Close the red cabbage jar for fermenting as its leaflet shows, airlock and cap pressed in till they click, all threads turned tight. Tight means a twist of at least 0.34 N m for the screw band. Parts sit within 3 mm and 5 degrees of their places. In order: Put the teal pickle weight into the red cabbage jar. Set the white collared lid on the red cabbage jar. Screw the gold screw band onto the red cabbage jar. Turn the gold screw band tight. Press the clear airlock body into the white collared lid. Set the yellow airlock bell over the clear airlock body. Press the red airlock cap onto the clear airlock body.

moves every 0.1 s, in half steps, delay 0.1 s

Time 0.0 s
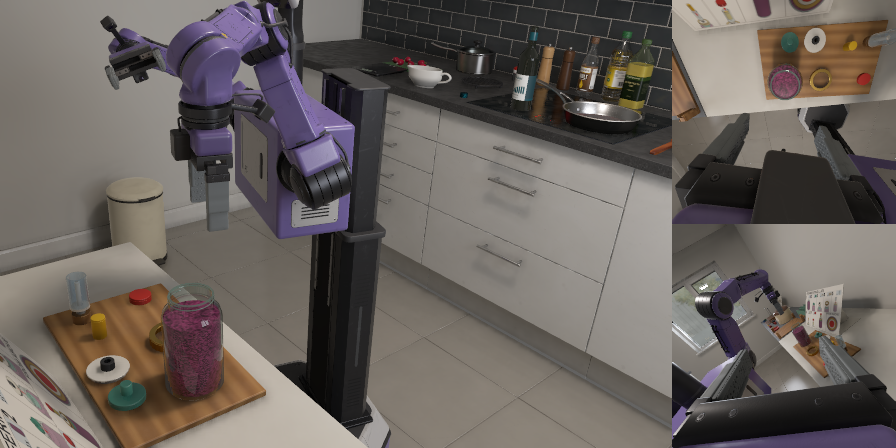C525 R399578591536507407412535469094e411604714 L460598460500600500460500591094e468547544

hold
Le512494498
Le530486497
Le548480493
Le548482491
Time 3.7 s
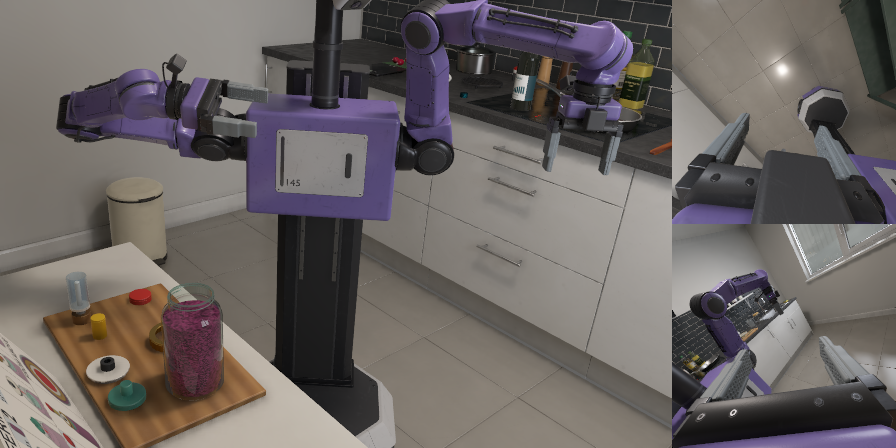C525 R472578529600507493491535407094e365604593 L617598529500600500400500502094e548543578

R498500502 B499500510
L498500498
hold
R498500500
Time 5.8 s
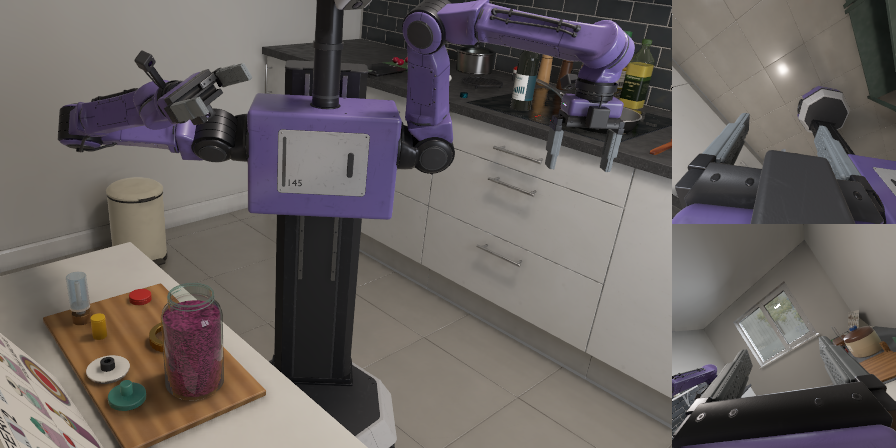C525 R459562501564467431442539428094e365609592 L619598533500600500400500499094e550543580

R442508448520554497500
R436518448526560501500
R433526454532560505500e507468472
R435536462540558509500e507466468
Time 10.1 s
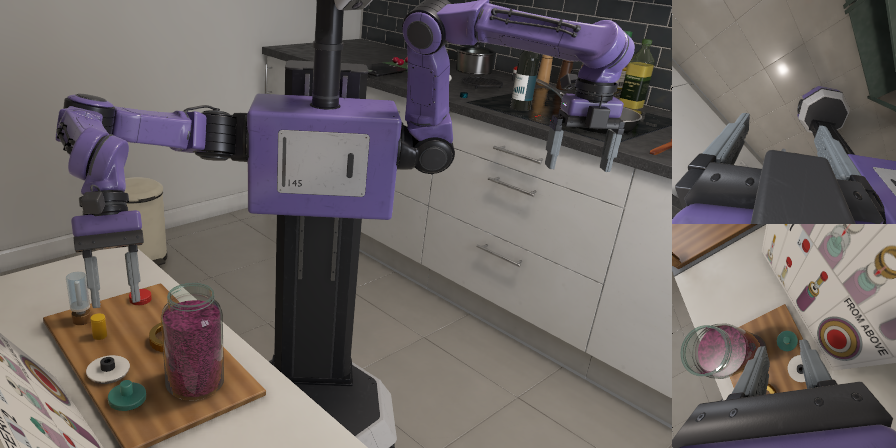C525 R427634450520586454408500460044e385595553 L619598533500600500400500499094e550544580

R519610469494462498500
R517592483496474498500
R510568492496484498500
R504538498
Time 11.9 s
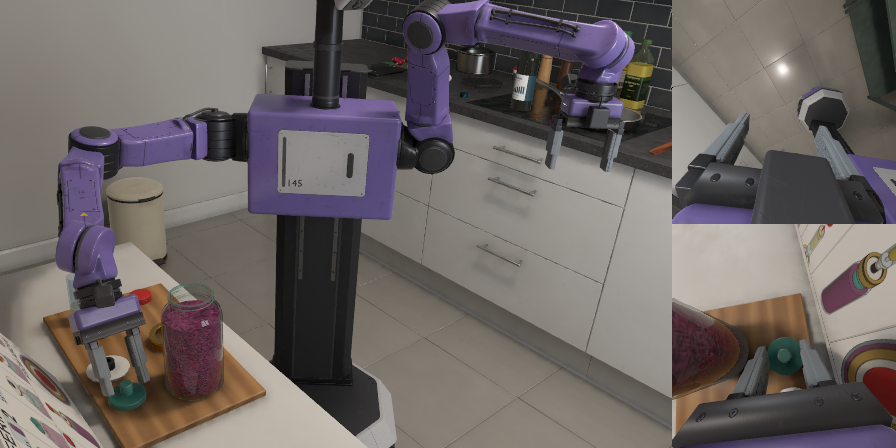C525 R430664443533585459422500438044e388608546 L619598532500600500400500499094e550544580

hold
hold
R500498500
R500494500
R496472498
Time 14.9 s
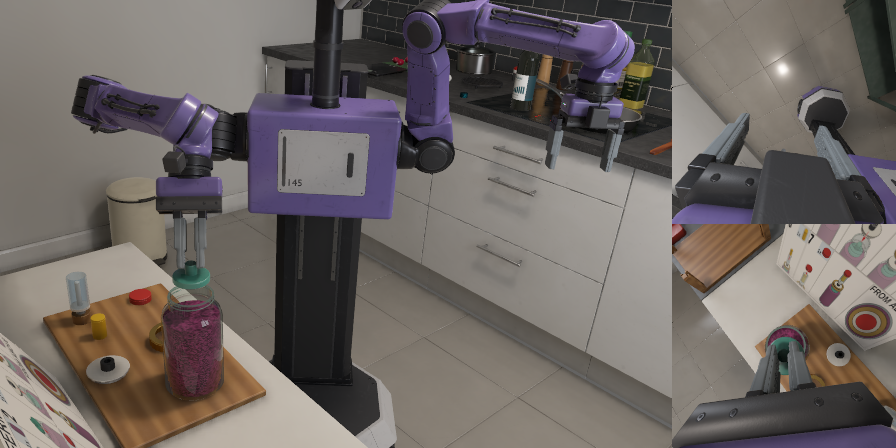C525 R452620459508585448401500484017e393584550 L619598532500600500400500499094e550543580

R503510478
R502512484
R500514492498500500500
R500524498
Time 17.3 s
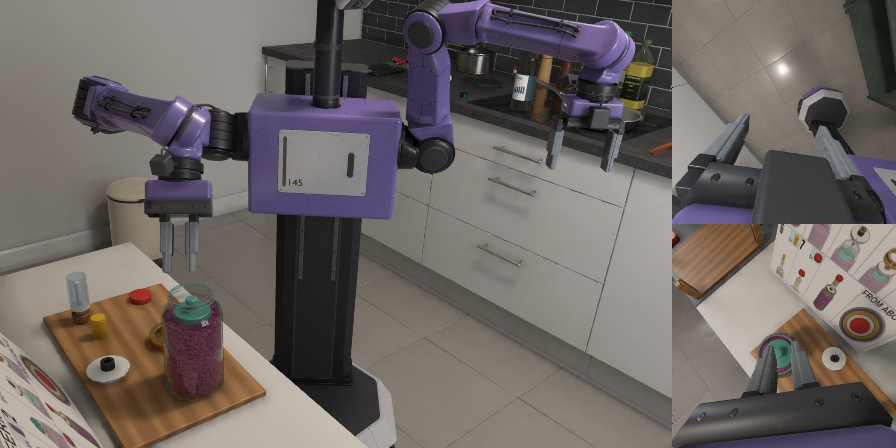C525 R449620456507585447401500487023e393584550 L619598533500600500400500499094e550543580

R388548511502516500511
R400576509502518500500
R414594507500518500508
R432608504500516500500
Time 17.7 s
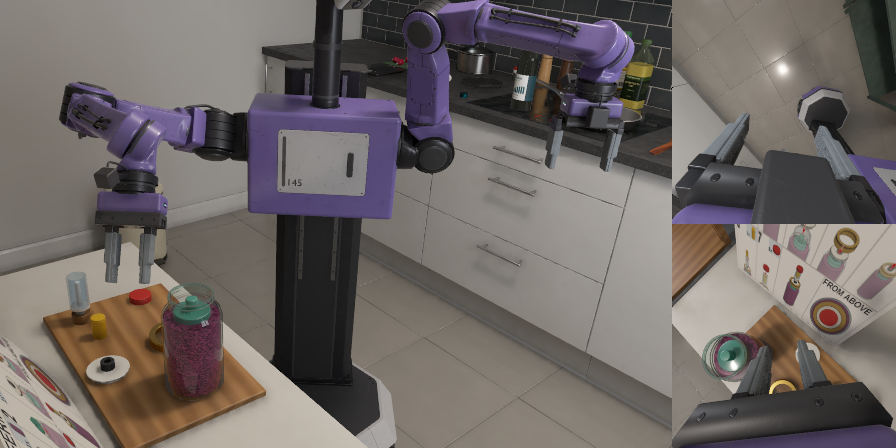C525 R427629458501585447400500498046e383589557 L619598532500600500400500499094e550543580

R446614500500516500500
R464618499502514500500
R478612499500514500500e494540494
R490590500e498536490
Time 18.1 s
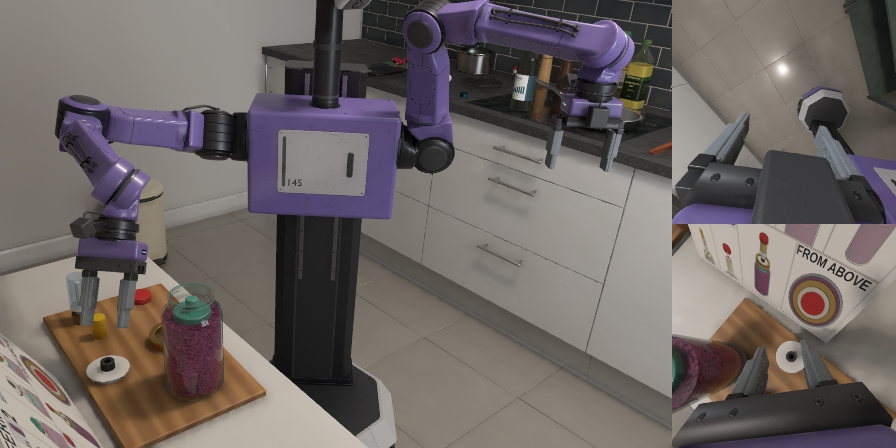C525 R418649458496585448400500507046e379596560 L619598533500600500400500499094e550543580

R496564500500506502500
R498534500500502500500
R500516502
hold
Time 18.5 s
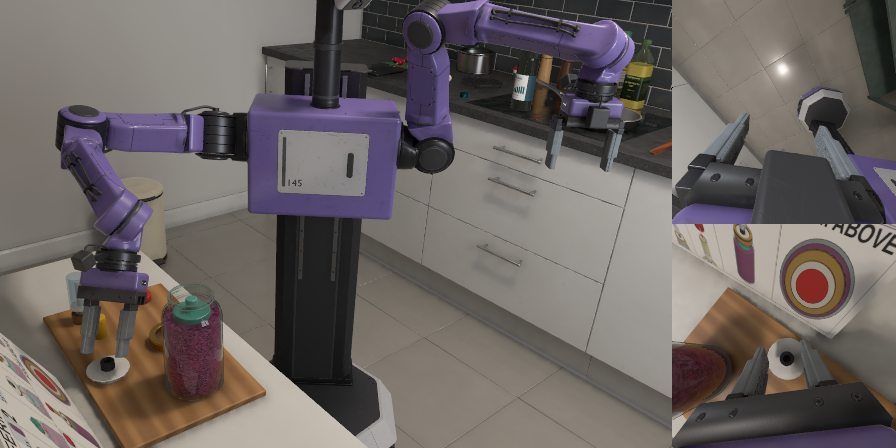C525 R417660457494585448401500511046e379601558 L619598532500600500400500499094e550543580

R500502500
hold
hold
hold
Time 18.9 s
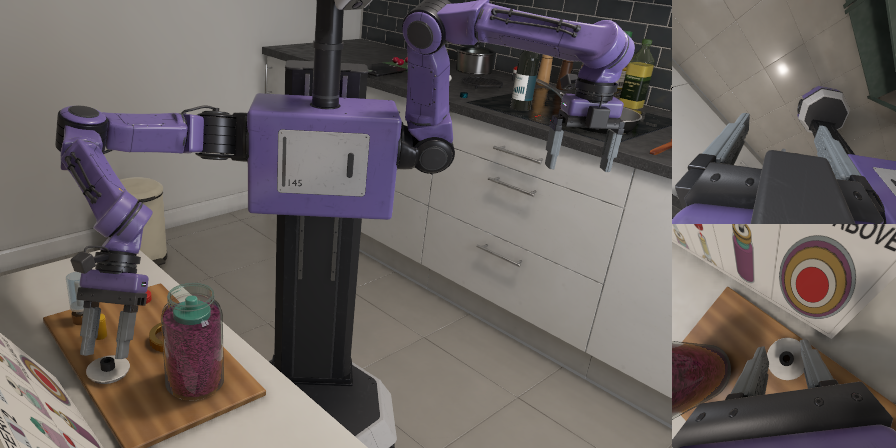C525 R417661457495585448401500511046e379601558 L619598532500600500400500499094e550543580

R498510502
R498522502
R496528502
R498522500
R500512500
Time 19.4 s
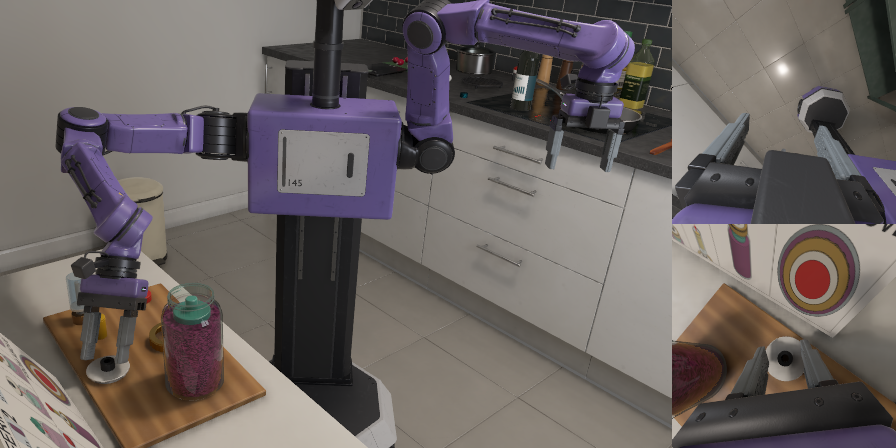C525 R416664458494585448401500511046e379602558 L619598533500600500400500499094e550543580

hold
hold
R500500500500500500460
R500500500500500500460
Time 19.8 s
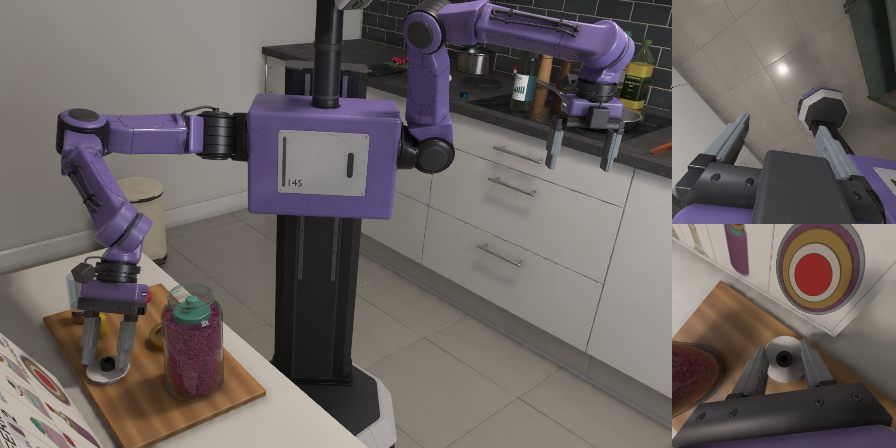C525 R416665458494585448401500511046e379603558 L619598532500600500400500499094e550543580

R500500500500500500460
R500500500500500500479
R500496500
R500474500
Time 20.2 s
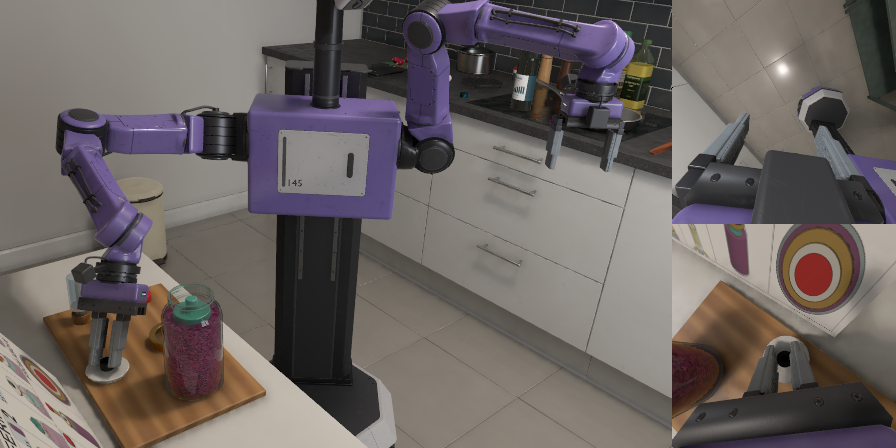C525 R416665458495585448401500511021e379603558 L619598532500600500400500499094e550543580

R500444500
R504412502500496500500
R510394502500492500500
R518384503500488502500
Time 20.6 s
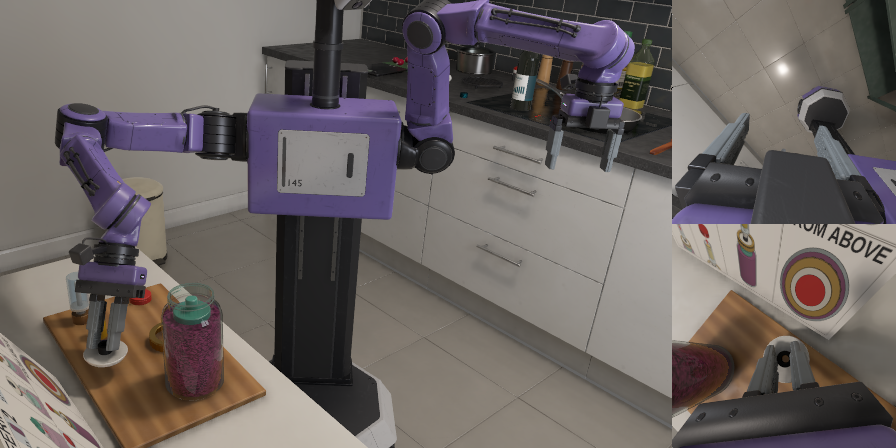C525 R417655458495585448400500510021e378600559 L619598532500600500400500499094e550543580

R526382501500486502500
R536384501500484500500
R546388503500484500500
R560396504500484500500
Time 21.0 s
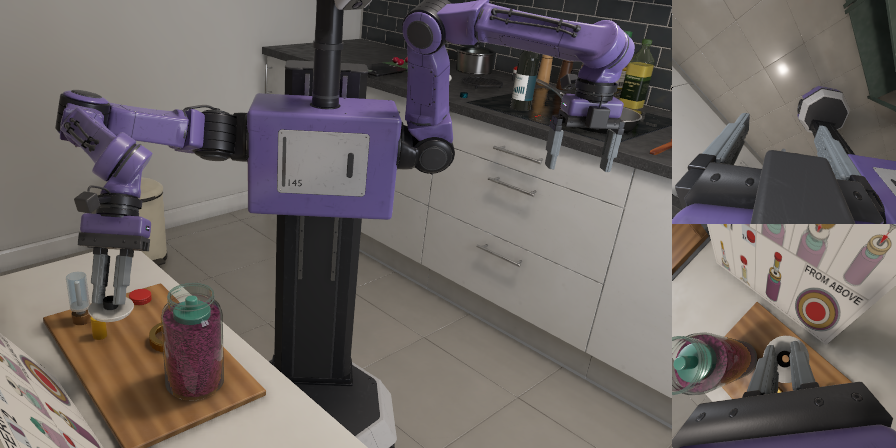C525 R422634458500585447400500501021e380593560 L619598532500600500400500499094e550543580

R574406506500484500500
R590422507500486500500
R602440509500486500500
R604472509500488500500
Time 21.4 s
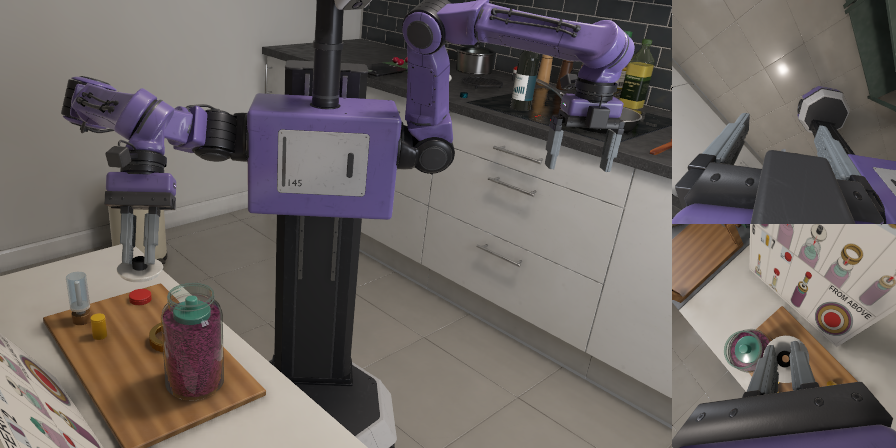C525 R433619459504585447400500492021e385586557 L619598532500600500400500499094e550543580

R598502509500488500500
R570526506
R538532503
R512524500
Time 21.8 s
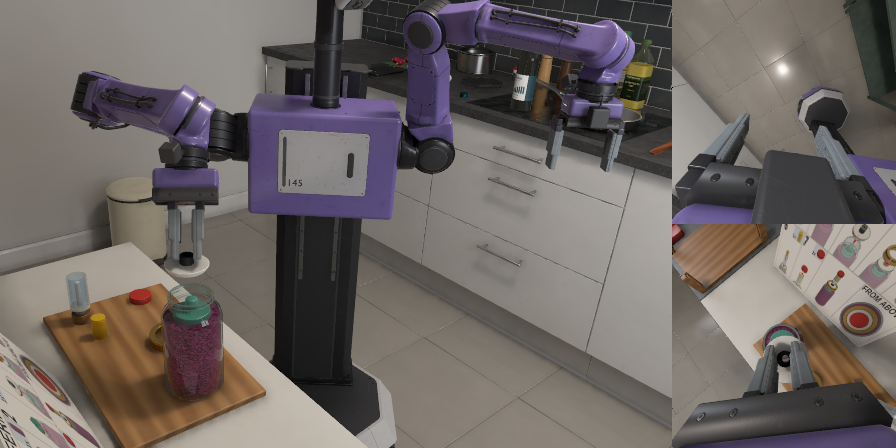C525 R451618461507585448401499485021e392582552 L619598532500600500400500499094e550543580

R502514500
R500506500
hold
hold
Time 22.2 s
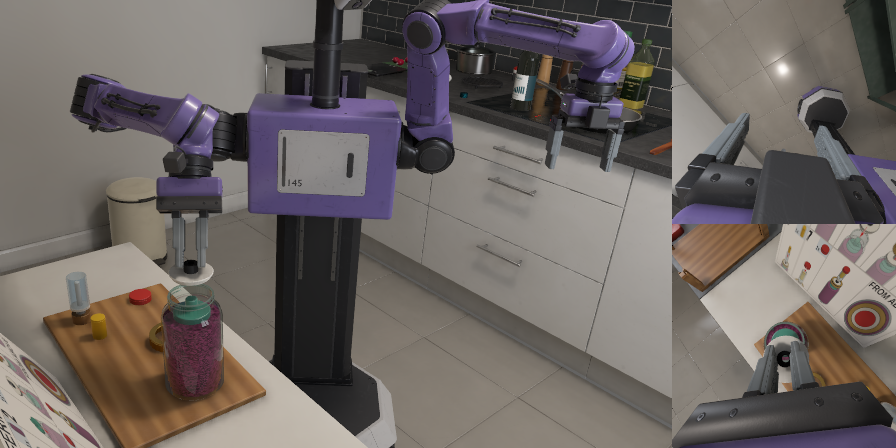C525 R452620461508585448401500485021e392583551 L619598532500600500400500499094e550543580

hold
hold
R502500492496500498500
R502502484492500498500
R505504474488500498500
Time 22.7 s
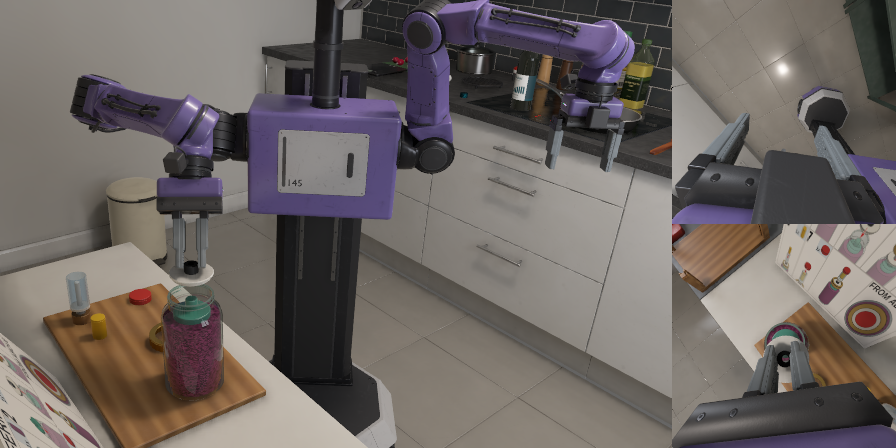C525 R452621460508585447401500485021e392584551 L619598532500600500400500499094e550543580

R505506470486500498500
R505508472486500498500
R503510480488500498500
R502512490
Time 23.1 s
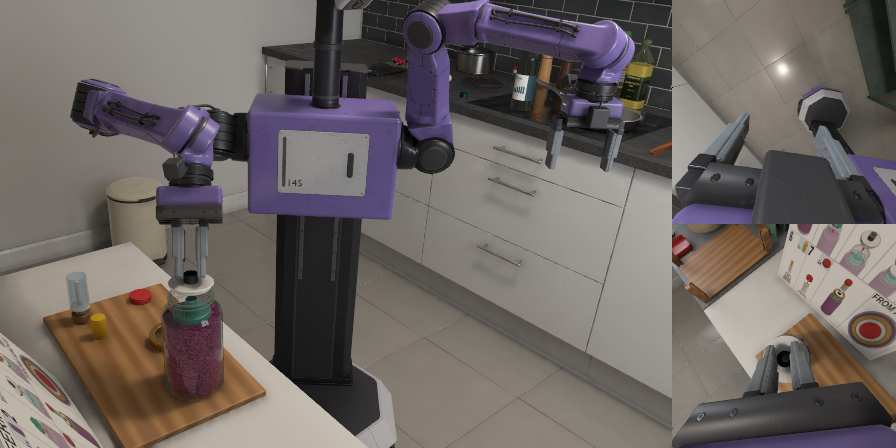C525 R453622455509580440401500485021e392585550 L619598532500600500400500499094e550543580

R500512496496500500500
R500512500500500500500
R500510502504500502500
R500508502510500502500
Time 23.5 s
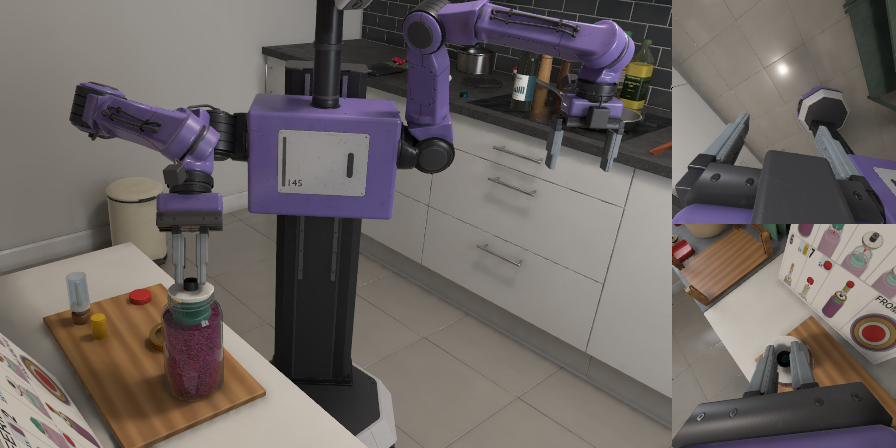C525 R453624454509578439401500485021e391587550 L619598532500600500400500499094e550543580

R500506500516500502500
R500506498516500502500
R500508496514500502500
hold
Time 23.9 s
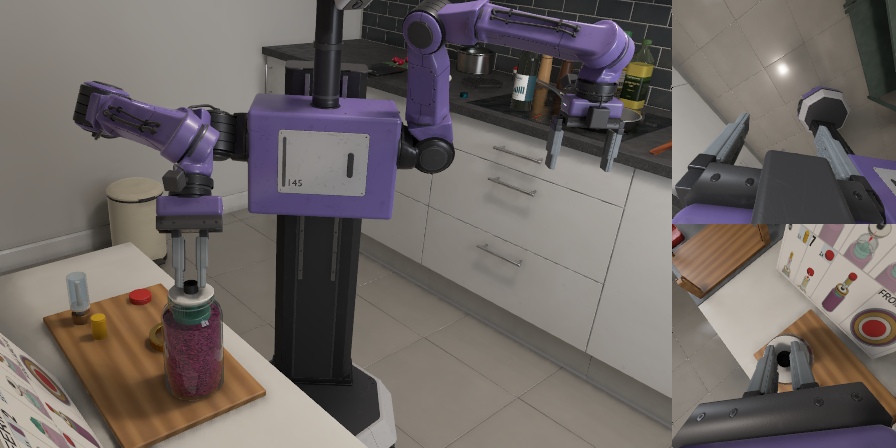C525 R453625454508584446401500485021e394586548 L619598532500600500400500499094e550543580

R500502498504500500500
hold
hold
hold
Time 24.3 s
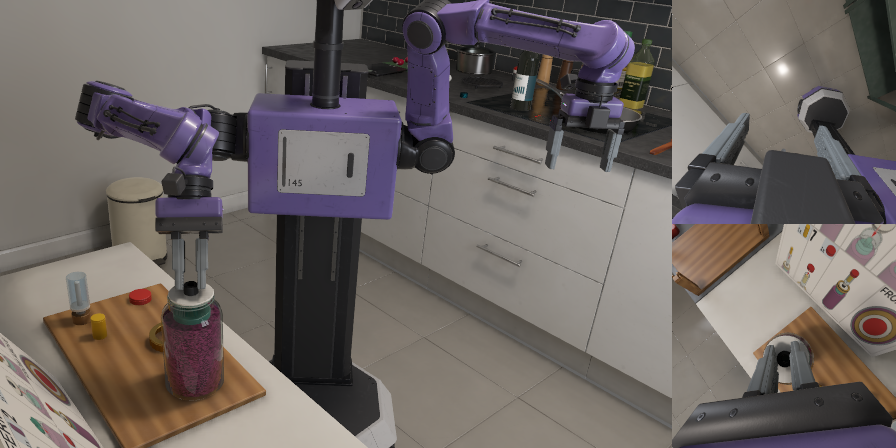C525 R453626454508585448401500485021e395585547 L619598533500600500400500499094e550543580

R500502500500500500515
hold
hold
hold
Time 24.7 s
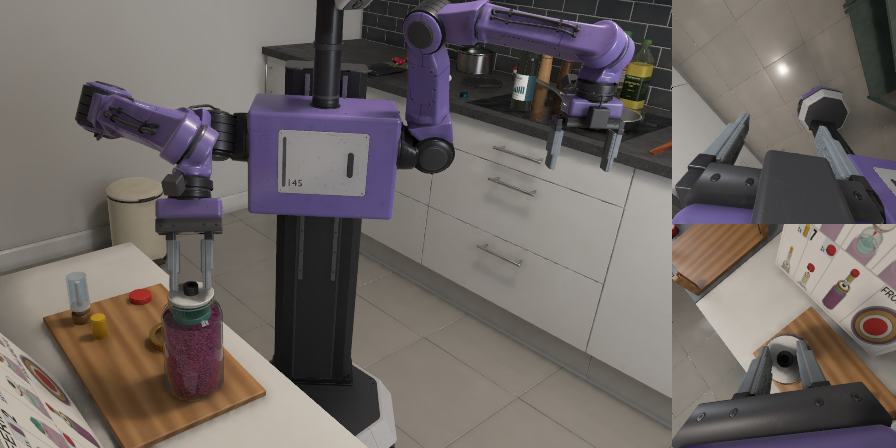C525 R453626454508585448401500485036e395586547 L619598532500600500400500499094e550543580

R500496500500498500500
R500476502502496500500
R498454506504490502500
R489448522508480502500
R477458539512470504500
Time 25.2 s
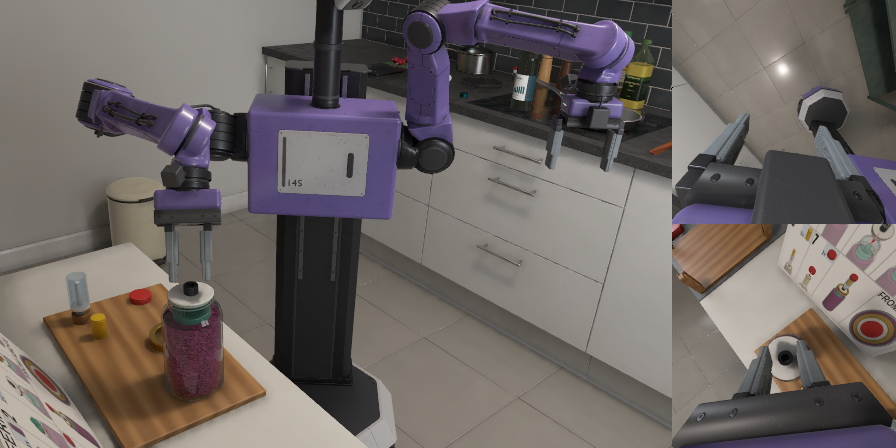C525 R453621454509586450402500481036e396584547 L619598532500600500400500499094e550543580

R468482553516462504500
R464502559516460504500
R468522557516460506500
R470532553516460506508
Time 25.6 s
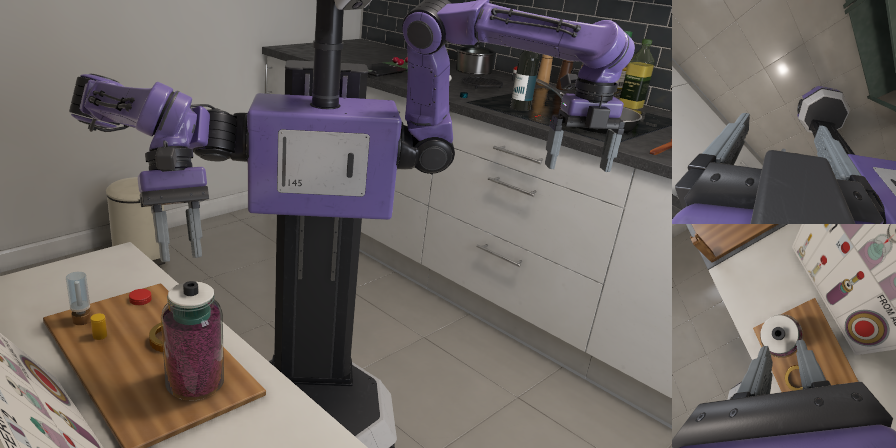C525 R448618463517590460409500459036e391583552 L619598533500600500400500499094e550543580

R474542549516460508500
R477546545516458510511
R479550539516458512500
R481550535516460512513
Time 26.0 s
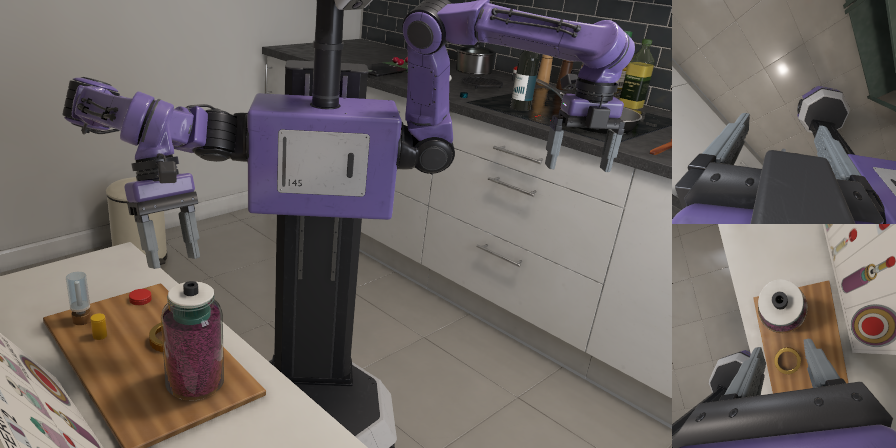C525 R443625472520594474422499438055e386586555 L619598532500600500400500499094e550543580

R483554533514460512500
R485554530512460512514
R487556528512460512500
R489558524510460514509
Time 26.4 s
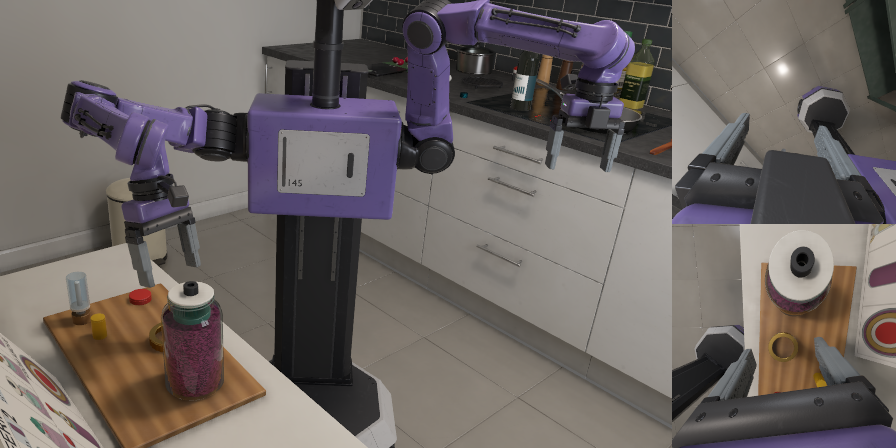C525 R440635478518597486440500420082e385588556 L619598532500600500400500499094e550543580

R489562522509460516500
R491564520508460516503
R492566516508460516500
R494566514506460516500
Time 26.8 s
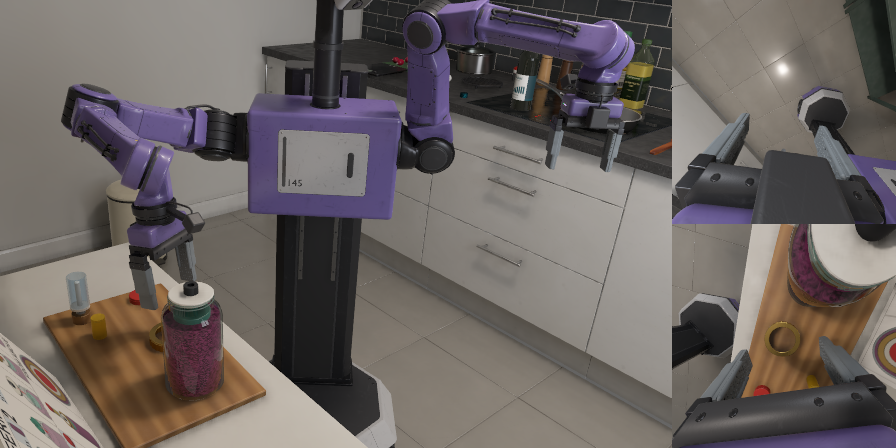C525 R438646482511599495462500407094e385589554 L619598532500600500400500499094e550543580

R496568510506462516500
R498568508504466514500e509518482
R500560504502474510500
R498550502500486506500
